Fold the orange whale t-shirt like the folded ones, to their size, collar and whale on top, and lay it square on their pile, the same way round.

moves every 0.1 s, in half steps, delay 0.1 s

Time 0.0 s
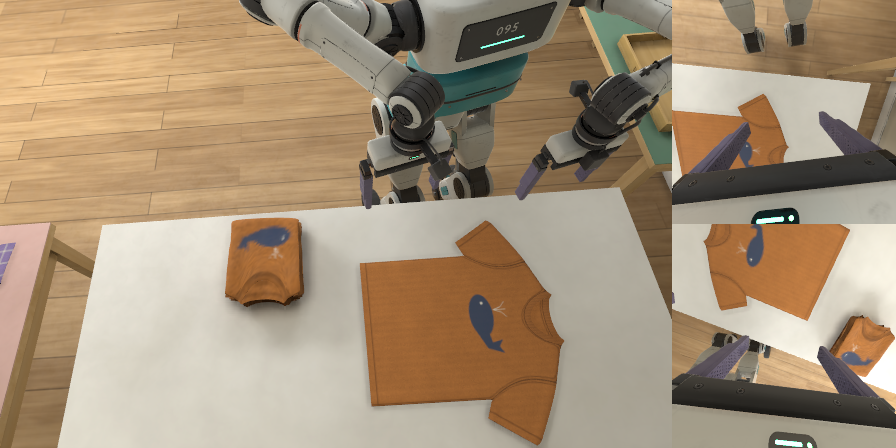C565 R523684351500600500404500470128e469609403 L604700363500600500596500530128e665644405

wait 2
R502500499499502498500
R504500495499506494500
R506500494498510488500e489504508
R510498493496514484500e485504515
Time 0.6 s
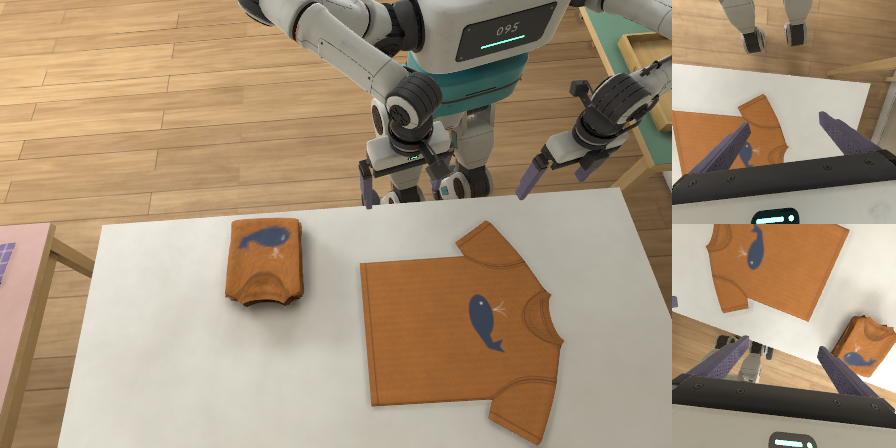C565 R524684351505600499403505475128e467610404 L604700363500600500596500530128e665644405

R512496489495518482500e482508517
R515496485495524478500e478512519
R517494482496528471500e473516521
R520488478495530466500e469520523
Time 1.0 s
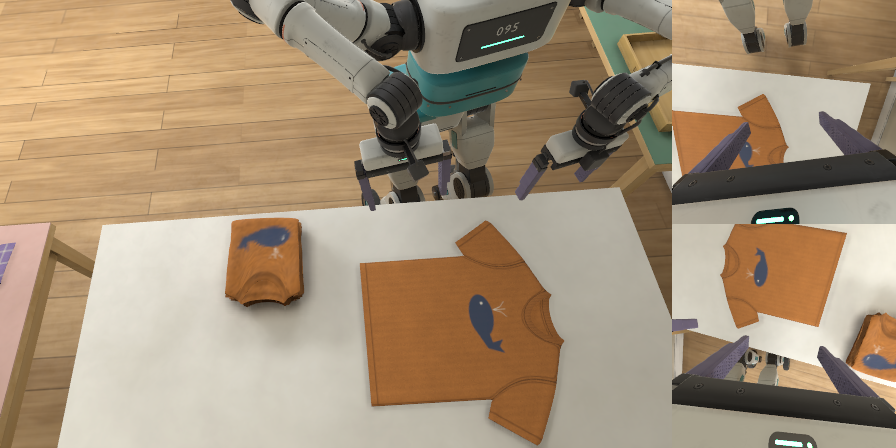C565 R527683347522597493403521491128e463612408 L604700363500600500596500530128e665644405

R523482476495532462500e468524524
R527478470496536459500e465528528
R527472465498540454500e464532526
R527464461499542448500e462538527
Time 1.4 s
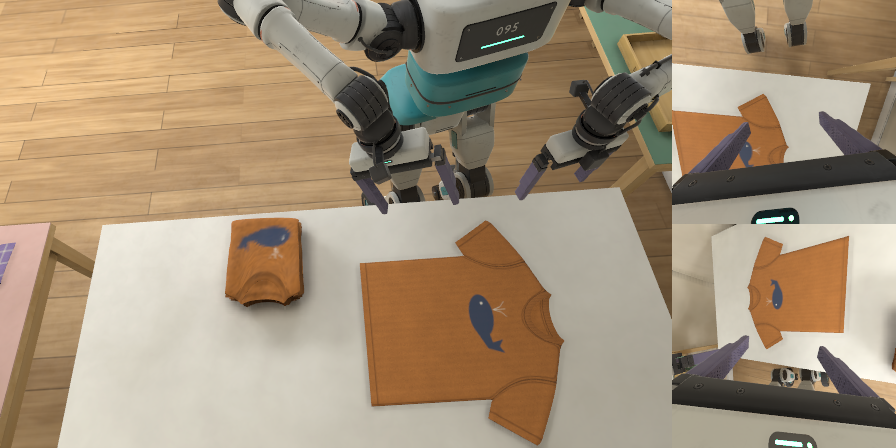C565 R533677340551583479419555520128e455618414 L604700363500600500596500530128e665644405

R526456456501544443500e464544526
R525450453504544439500e465550523
R521442450508544434500e465556519
R514436447512546430500
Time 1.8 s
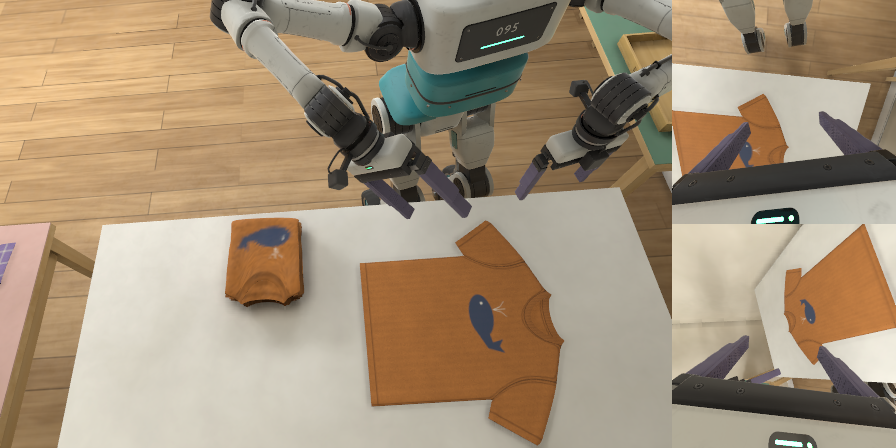C565 R538665329575553460465582544128e447629418 L604700363500600500596500530128e665644405

R509434445515544426500
R502434444517542423500
R496436443523540420500
R495442444528536417500
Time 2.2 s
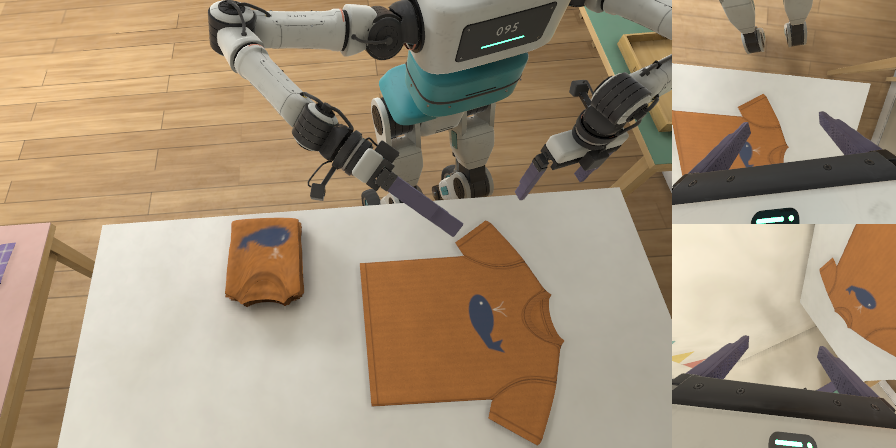C565 R539653319580519443523578558128e442643419 L604700363500600500596500530128e665644405

R492450443531532418500
R491462446535530418500
R497476447538526418500
R506490452540522419500
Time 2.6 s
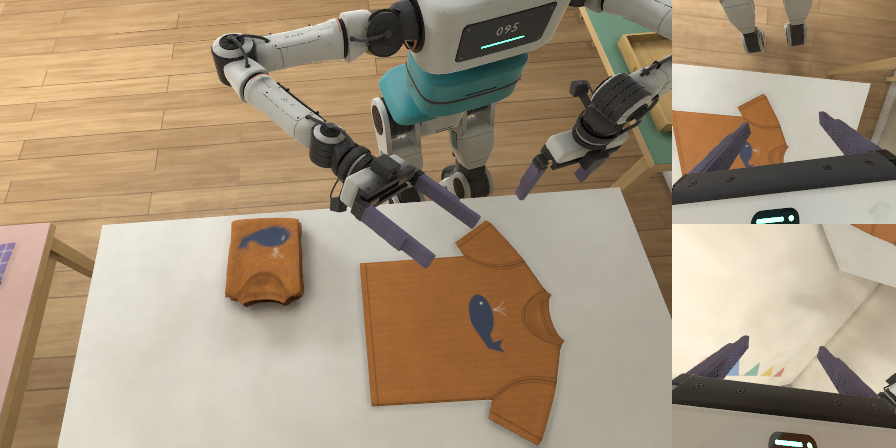C565 R538644305565488425576521562128e442658412 L604700363500600500596500530128e665644405

R515504456542520423500e523550442 Le500502500
R526518463545516428500e529536439
R541526471549516431500e535526431
R550544480547514440500e542516430
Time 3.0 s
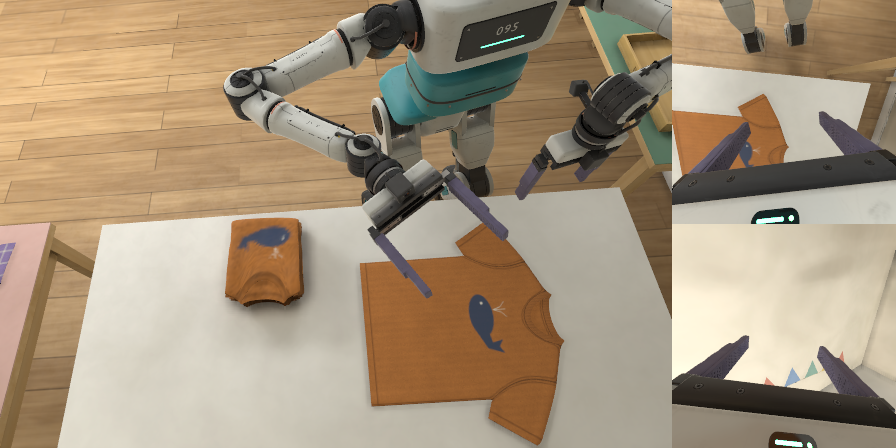C565 R545649298547487413577458548128e449667398 L604700363500600500596500530128e665644405

R554550491546514450500e545502432
R555556505545516457500e550486432
R551560515543518466500e552472436
R539562518543524475500e559464436
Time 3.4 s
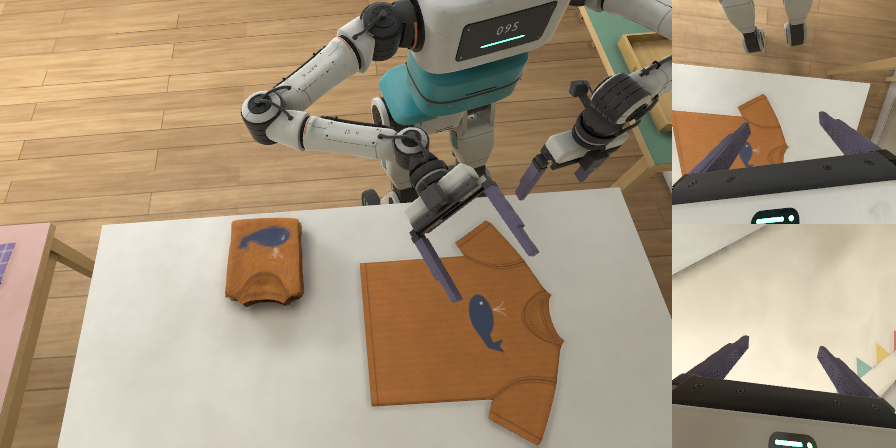C565 R556660299536502407564427523128e460665384 L604700363500600500596500530128e665644405

R520566516543530483500e564452441 Le500498500
R493576508545538494500e564444450
R466580496546544505500e564440459
R453578489547542511500e556446470
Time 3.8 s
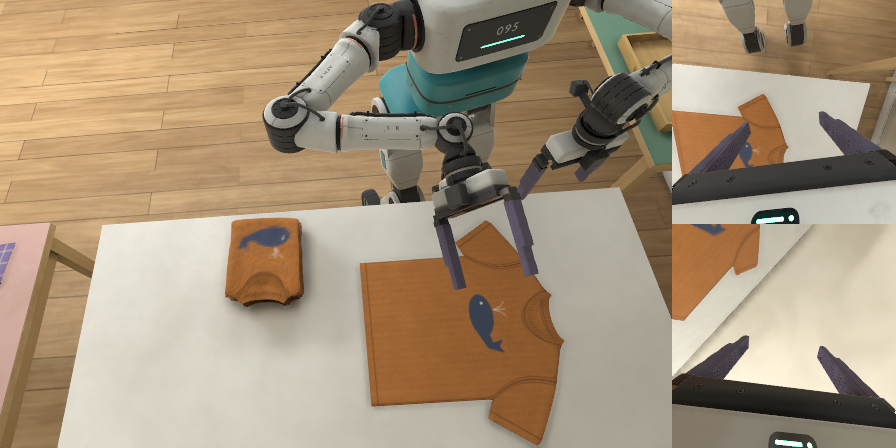C565 R554678300506537407560424474128e473653373 L604700363500600500596500530128e665644405

R449572489548536513500e541464480
R452566494548530513500e537472485
R460560501548524508500e535472488
R471550509548522504500e531476490
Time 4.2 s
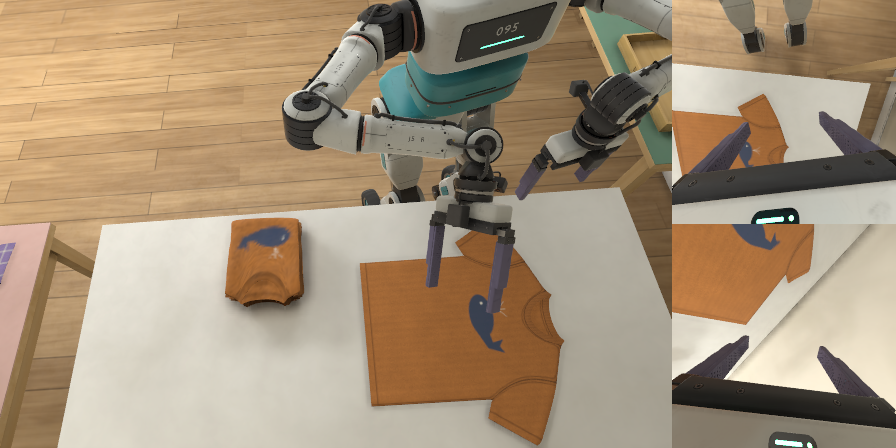C565 R545690299485563424556442441128e482646369 L604700363500600500596500530128e665644405

R478542514546520500500e529480491
R486534521544518497500e527482492
R494524523540516494500e525478496
R501518527536512492500e523480497
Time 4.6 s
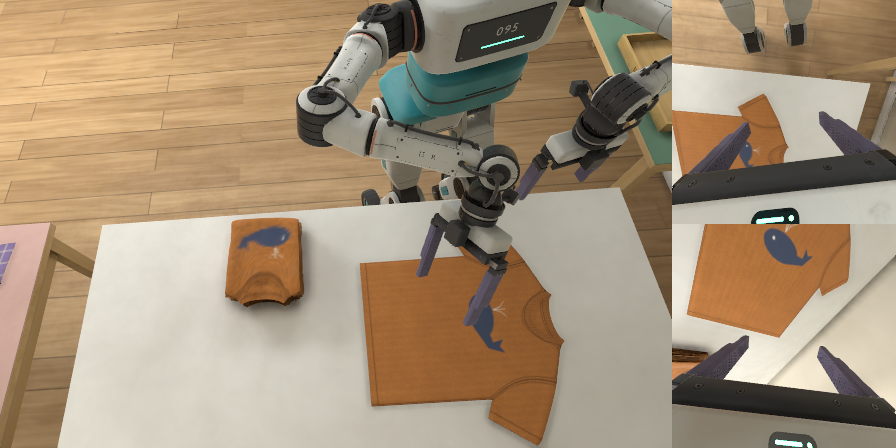C565 R541698303477585452546466418128e488641367 L604700363500600500596500530128e665644405

R510508527535510488500e520486496
R514502526532510487500e520488496
R518496525527510488500e520484499
R521492523525508487500e518486499
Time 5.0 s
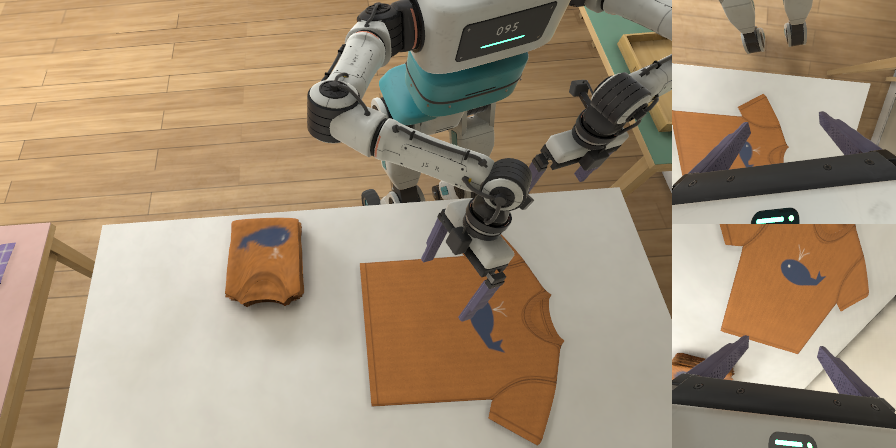C565 R544699309482595476537483408128e493638367 L604700363500600500596500530128e665644405

R523488522522506486500e516486500
R524488519519504485500e513484502
R522484515516504487500e513488500
R521484514514504488500e512494498
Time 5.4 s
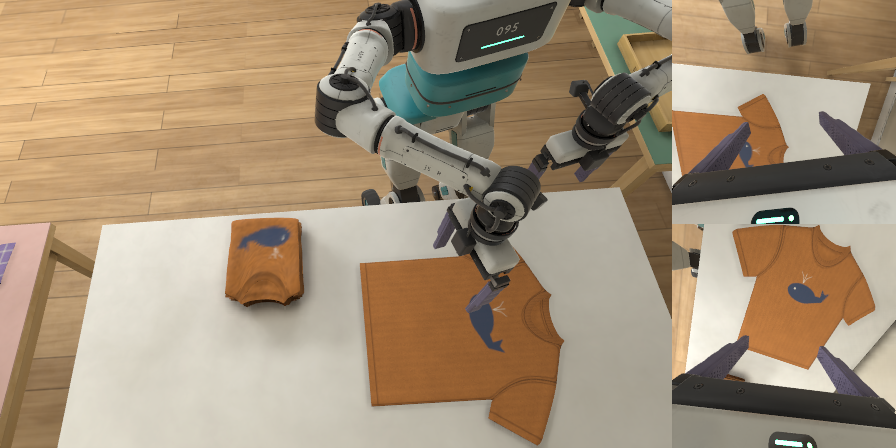C565 R549696313492599491532494405128e497635367 L604700363500600500596500530128e665644405

R519486510512504489500e511494499
R515488508509502491500e509492500
R513490507508500493500e509496500
R510492506504500495500e504498500
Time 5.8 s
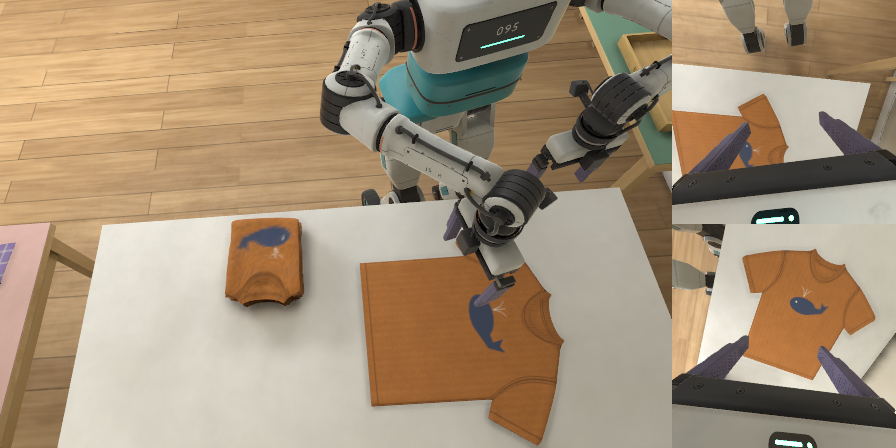C565 R553693315499600500530500405128e499634367 L604700363500600500596500530128e665644405

R506496503503502496500e501496502
R503498501
R500498500500500500500
R500500500
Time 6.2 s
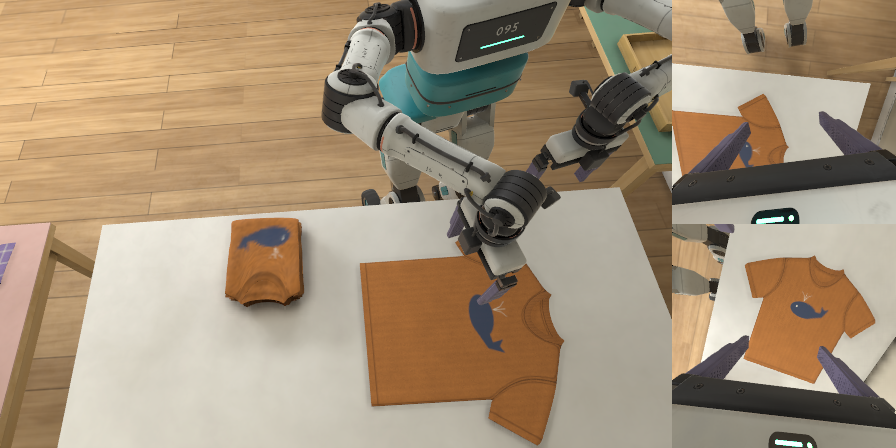C565 R553692316500600500529500404128e499633367 L604700363500600500596500530128e665644405

hold
hold
B500500498
B500500492
B500500484
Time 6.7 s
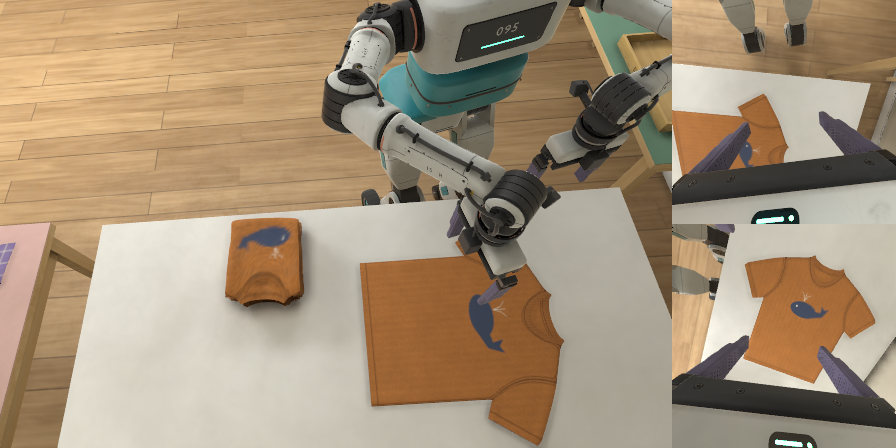C565 R552692316500600500528500404128e498633367 L603700362500600500596500529128e664644404

B500500477
R497500499 B500500471
B500500464
L497500499 B500500457
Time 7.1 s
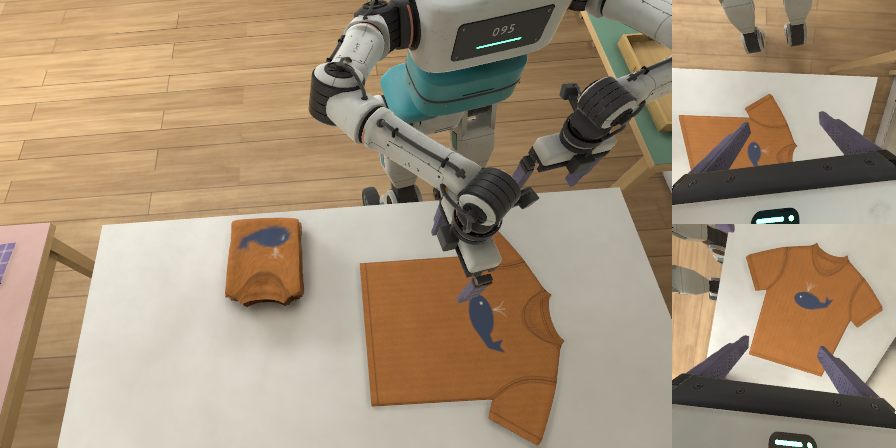C565 R541692317500600500522500402128e489633374 L596700360500600500598500522128e658644396

R498500501 B500500451
B500500445
B500500440
B500500435
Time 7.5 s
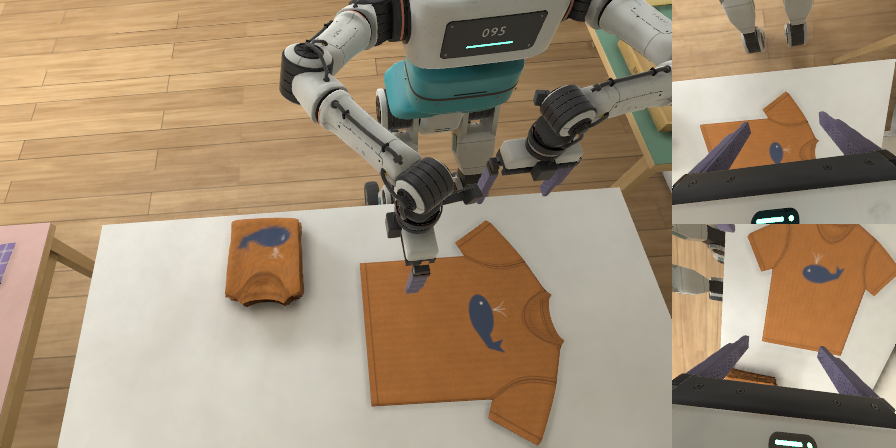C565 R514692325500600500503500400128e475633389 L576700357500600500600500504128e645644382

R498500501 B500500431
B500500427
B500500424
B500500421
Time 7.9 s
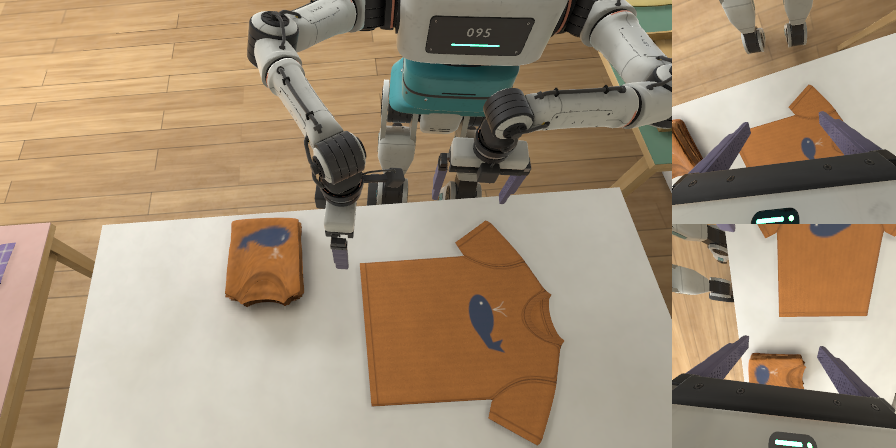C565 R488692339500600500484500401128e460633412 L554700358500600500599500484128e624644368

B500500419
L498500501 B500500418
B500500418
B500500418
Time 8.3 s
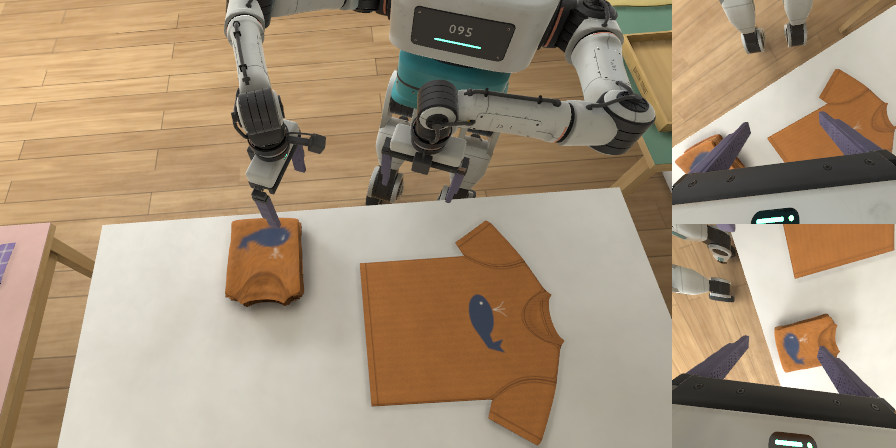C565 R458692363500600500460500408128e449633441 L527700365500600500592500460128e598644357

B500500418
B500500419
B500500422
B500500424
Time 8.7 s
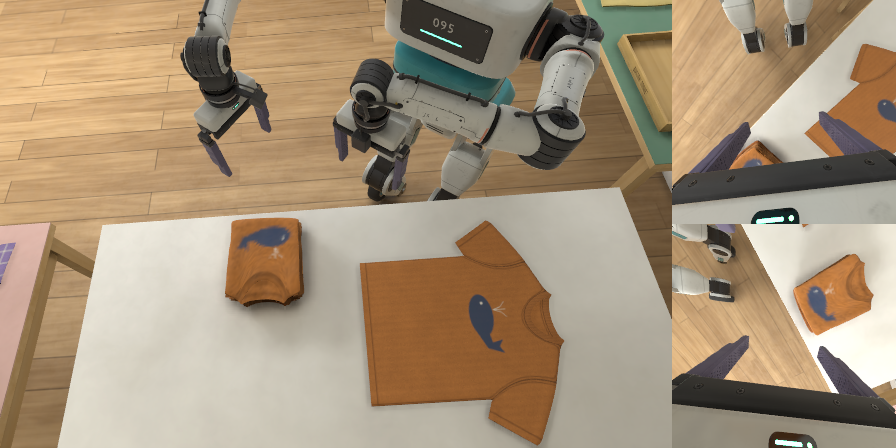C565 R436692394500600500438500421128e447633472 L503700379500600500579500439128e569644354

B500500427
B500500431
B500500436
L502500499 B500500440
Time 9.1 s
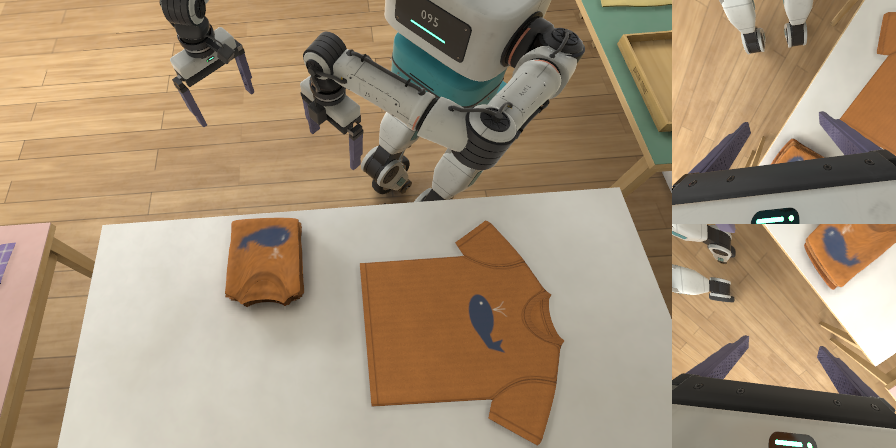C565 R423692425500600500423500437128e450633498 L486700396500600500564500423128e545644356

B500500445
B500500451
B500500458
R501500497 B500500464
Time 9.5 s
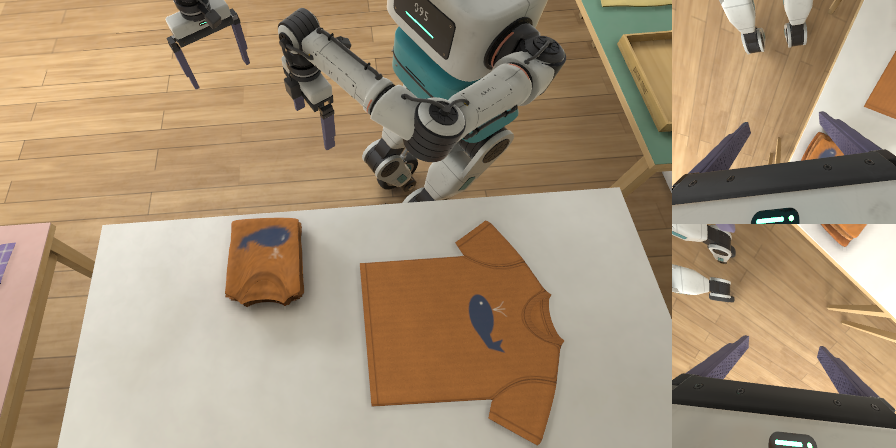C565 R418692452500600500413500451128e456633516 L474700412500600500549500413128e529644361

L501500497 B500500471
B500500477
B500500485
R499500498 B500500492
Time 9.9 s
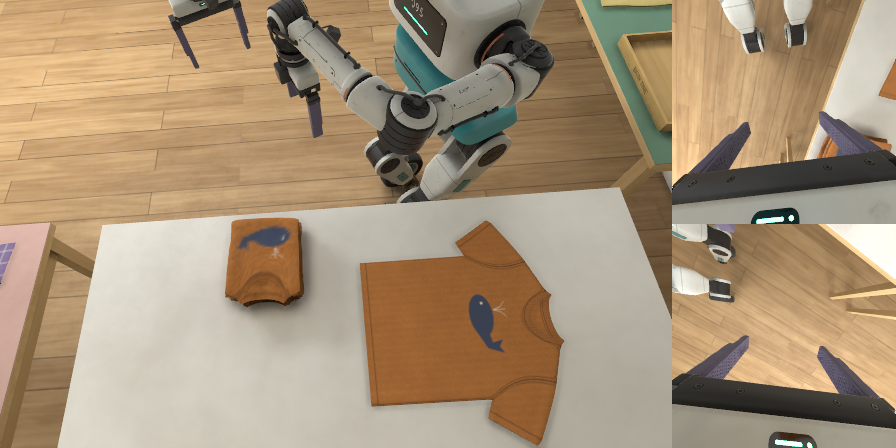C565 R417692462500600500410500457128e460633523 L471700418500600500543500410128e521644364

B504500498
B515500500
B531500500
B545500500
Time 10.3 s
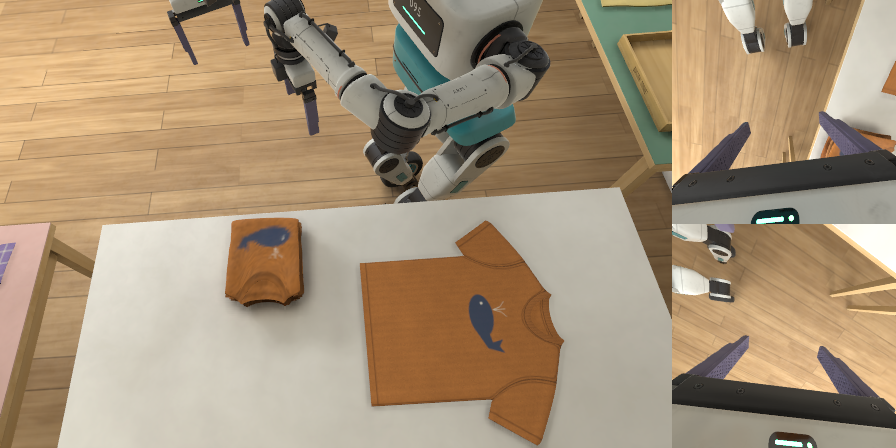C565 R414692461500600500409500458128e455633521 L467700417500600500542500409128e515644362

B553500500
B554500499
B549500499
B539500500
